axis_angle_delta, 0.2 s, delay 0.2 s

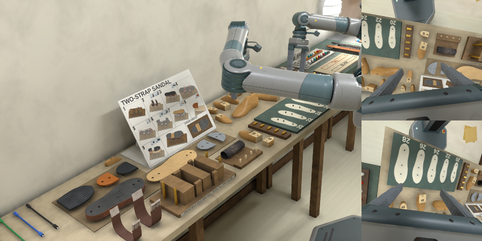R 462 -422 133, -1 34 -94, 23 92 33, 128. L 595 16 211, 0 0 -100, 0 100 0, 128. Base. Camera -21 1701 1001, 42 -78 -46, -89 -44 -8

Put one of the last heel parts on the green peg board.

right position: 4.6 6.0 -1.0; rotation: -0.25 0.28 0.93 4.0
left position: 0.0 0.0 0.0; rotation: -0.86 -0.50 -0.12 0.1
